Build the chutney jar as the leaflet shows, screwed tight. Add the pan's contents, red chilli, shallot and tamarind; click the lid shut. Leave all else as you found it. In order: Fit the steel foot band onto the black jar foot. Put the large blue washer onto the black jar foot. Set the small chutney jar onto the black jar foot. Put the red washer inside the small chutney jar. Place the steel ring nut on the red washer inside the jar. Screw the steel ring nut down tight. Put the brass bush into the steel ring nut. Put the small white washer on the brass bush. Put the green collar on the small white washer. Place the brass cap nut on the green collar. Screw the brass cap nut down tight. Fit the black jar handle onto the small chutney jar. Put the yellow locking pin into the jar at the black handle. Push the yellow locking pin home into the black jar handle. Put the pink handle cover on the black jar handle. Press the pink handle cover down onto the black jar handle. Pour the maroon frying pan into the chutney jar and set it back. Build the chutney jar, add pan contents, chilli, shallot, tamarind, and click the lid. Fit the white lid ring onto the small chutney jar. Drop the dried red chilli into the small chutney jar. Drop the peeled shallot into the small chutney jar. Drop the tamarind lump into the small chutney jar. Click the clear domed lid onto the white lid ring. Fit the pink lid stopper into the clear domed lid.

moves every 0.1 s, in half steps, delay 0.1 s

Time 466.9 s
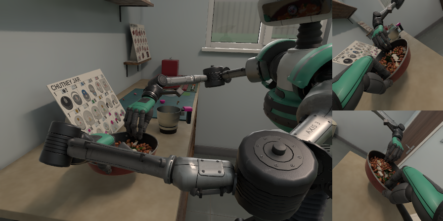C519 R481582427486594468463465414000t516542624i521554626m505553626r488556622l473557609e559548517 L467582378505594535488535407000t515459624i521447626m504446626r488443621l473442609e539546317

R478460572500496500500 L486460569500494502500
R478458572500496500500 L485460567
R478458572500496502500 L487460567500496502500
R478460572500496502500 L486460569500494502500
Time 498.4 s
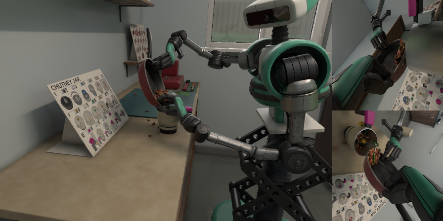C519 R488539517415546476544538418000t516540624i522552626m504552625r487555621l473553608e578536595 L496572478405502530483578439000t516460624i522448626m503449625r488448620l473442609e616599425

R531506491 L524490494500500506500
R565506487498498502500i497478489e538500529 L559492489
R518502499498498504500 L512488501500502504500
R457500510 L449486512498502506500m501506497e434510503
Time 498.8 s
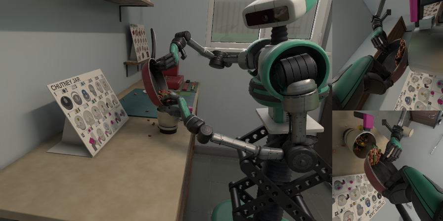C519 R494539517414544475543539418000t516540624i521552626m504552625r487555621l473553608e581536597 L501572477405500530482577439000t516460624i522448626m503448626r488447620l473442609e620599425

R486506499498500500500 L480492504e478504496
R551510488500500500500 L548496492e553492490
R530502496500500504500 L524488500500500504500m501507496e514498497
R468496507498500504500 L461482511500502506500
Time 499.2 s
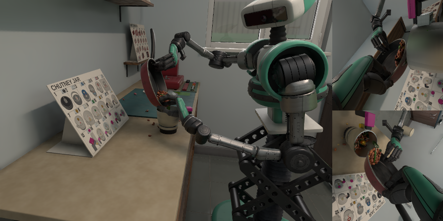C519 R493539517413543476542540418000t516540624i521552626m504552625r487555621l473553608e582536597 L499572477405499530480577439000t516460624i522448626m504448626r488447620l473442609e619599425

R492504501498500502500 L486490503500502504500
R551512488 L545498490
R526504496498500502500 L520490500498500504500
R466496507e479500486 L461482513e442508505
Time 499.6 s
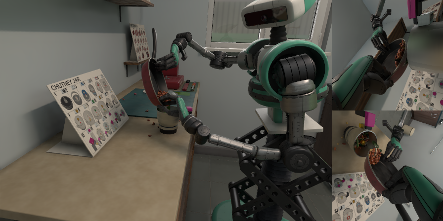C519 R494539517412541476541540418000t516540624i521552626m504552625r487555621l473553608e583536598 L499571477405498530479576439000t516460624i522448626m504448625r488447620l473442609e618599426

R492504501498500502500e500498500 L488490503500502504500e480502498
R551512488e538500525 L547496490500502504500e551492490
R526504494498500502500 L520490498e514498497
R466496507 L459484513498500506500m500508496e442508507
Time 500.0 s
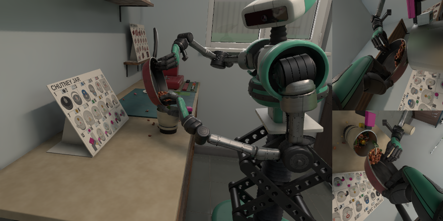C519 R495538517411539476540540418000t516540624i521552626m504552625r487555621l473553608e584536599 L499571477405495531476575439000t516460624i522448626m504448625r488447620l473442609e618599426

R492504501498498502500 L486490505
R551512488 L548496492500502502500
R526502494500500502500t504539477r501497499 L522488498500502504500
R466494507498500504500 L461482511m501507497
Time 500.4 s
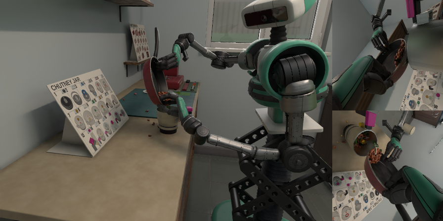C519 R495538517410537476539541417000t516540624i521552626m504552625r487555621l473553608e585536600 L499570477405494531475575439000t516460624i522448626m504448625r488447620l473442609e618599427

R492504501 L486488505498500504500e482502497
R551512490498500500500 L548494492498500504500e551492486
R526502494498500502500 L522488498e513498493
R466496505 L461484511500502506500e442508507
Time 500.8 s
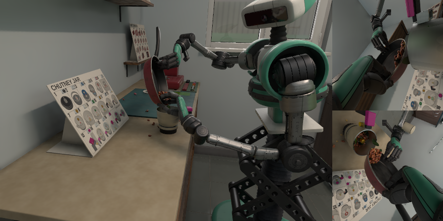C519 R496537517409535476538541417000t515541624i521552626m504552625r488555621l473553608e586537600 L499569477405492531473574438000t516460624i522448626m504448626r488447620l473442609e617599427

R492504499500500502500 L486490505m500508496r501503499
R555512487e542494527 L552496492
R552504492 L548488494
R502498500 L496484504500500504500m501506497r500502499
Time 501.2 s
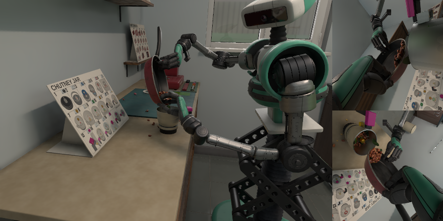C519 R497537517409533476537542417000t515541624i521552626m504552625r488555621l473553608e588536601 L500569477405491531472573438000t516460624i522448626m503449626r489447620l473442609e617599427

R474504502498498500500 L473492508
hold
hold
hold
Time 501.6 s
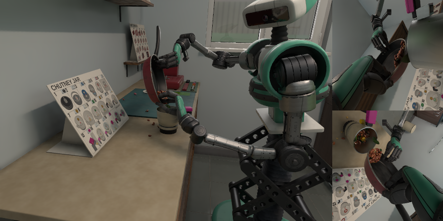C519 R493537518409533476537541417000t515540624i521552626m504552625r488555621l473553608e587536600 L496569478405490531472573438000t516460624i522448626m503448626r488447620l473442609e614600428

L508488501
hold
hold
hold
